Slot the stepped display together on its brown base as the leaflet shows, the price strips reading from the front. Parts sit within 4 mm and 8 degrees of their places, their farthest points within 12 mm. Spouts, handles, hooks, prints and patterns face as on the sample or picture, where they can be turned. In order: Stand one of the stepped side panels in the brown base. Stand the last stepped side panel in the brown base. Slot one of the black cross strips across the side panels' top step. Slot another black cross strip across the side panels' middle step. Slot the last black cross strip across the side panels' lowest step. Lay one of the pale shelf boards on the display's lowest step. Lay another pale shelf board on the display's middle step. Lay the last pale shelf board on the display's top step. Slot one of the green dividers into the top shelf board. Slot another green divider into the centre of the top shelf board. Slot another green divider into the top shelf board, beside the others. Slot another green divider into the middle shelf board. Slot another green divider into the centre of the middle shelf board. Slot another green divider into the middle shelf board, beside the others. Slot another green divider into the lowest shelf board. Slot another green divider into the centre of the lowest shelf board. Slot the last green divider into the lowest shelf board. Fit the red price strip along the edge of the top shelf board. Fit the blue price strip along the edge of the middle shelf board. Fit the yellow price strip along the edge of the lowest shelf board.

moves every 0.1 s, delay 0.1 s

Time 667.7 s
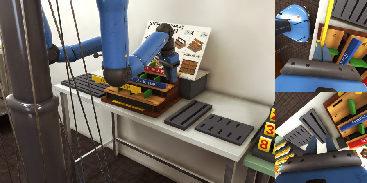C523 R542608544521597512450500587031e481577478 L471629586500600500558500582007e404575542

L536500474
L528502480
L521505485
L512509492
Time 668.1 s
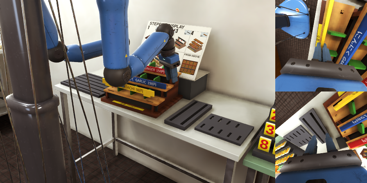C523 R542608544521597512450500587031e481577478 L484630578500600500558500582007e411574543

L504511499
L501509501
L501505501
L501502500
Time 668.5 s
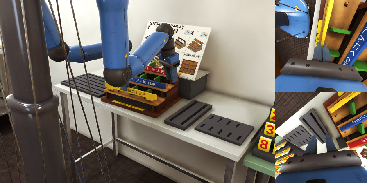C523 R542608544521597512450500587031e481577478 L486634577500600500558500582007e413573543

L500500500
hold
hold
L499501500
L499503500
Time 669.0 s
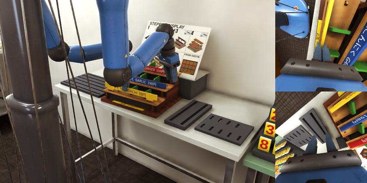C523 R542608544521597512450500587031e481577478 L486635577500600500558500582007e413573543

L499506500
L500507500
L500507500
L500508499
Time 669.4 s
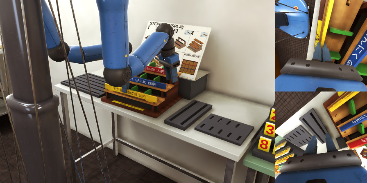C523 R542608544521597512450500587031e481577478 L486637577500600500558500582007e413573544

L500509500
L500509500
hold
hold
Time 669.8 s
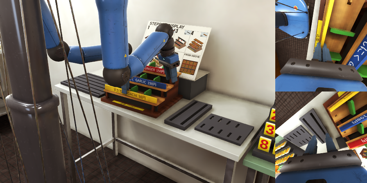C523 R541608543521597512450500587031e481577478 L486638577500600500558500582007e414573544

hold
R502501502500500500540 L500505500
R501500501500500500540 L500502500500500500519
R500500501500500500540 L500501500
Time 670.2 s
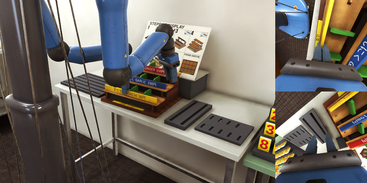C523 R541608544521597512450500587031e481577478 L486638577500600500558500582007e413573544

R500500500500500500540
R500500500500500500540
R500500500500500500540
R500499500500500500528
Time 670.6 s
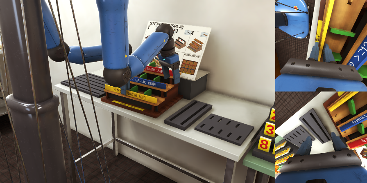C523 R541608544521597512450500587081e481577478 L486639577500600500558500582026e413573543

L500498500
R500500500 L500490500
L498481501500500500540
L491478507500500500540
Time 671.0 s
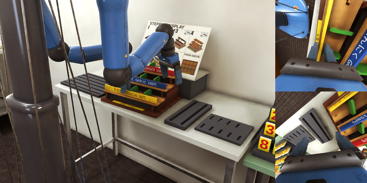C523 R542608544521597512450500587094e481577478 L485634577500600500558500582040e413573543

L483478514500500500540
L472481523500500500540
L464485531
L460486535
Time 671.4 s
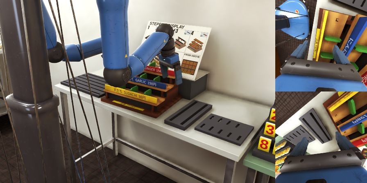C523 R542608544521597512450500587094e481577478 L474626586501600500558499582094e406575543

L460486535
L460486534
L461486534500500501500
L462486534
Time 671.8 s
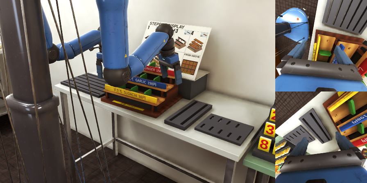C523 R541608544521597512450500587094e481577478 L458620599501600500558500582094e401576544

L464487532
L469489527
L475491522
L482493516
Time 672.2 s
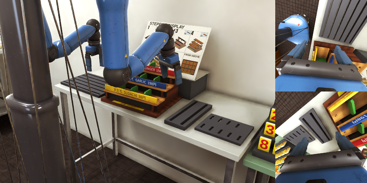C523 R541608544521597512450500587094e481577478 L442615611501600500558500582094e399575547

L488495510
hold
L499499501
hold
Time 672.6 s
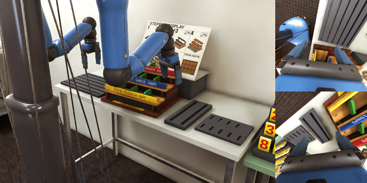C523 R541608544521597512450500587094e481577478 L438613615500600500558500582094e398575549

L500500500
hold
hold
hold
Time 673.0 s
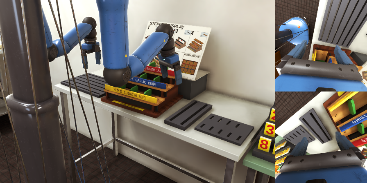C523 R541608544521597512450500587094e481577478 L438613615500600500558500582094e398575549

hold
hold
hold
hold
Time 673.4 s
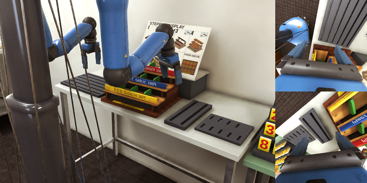C523 R541608544521597512450500587094e481577478 L438613615500600500558500582094e398575549

done
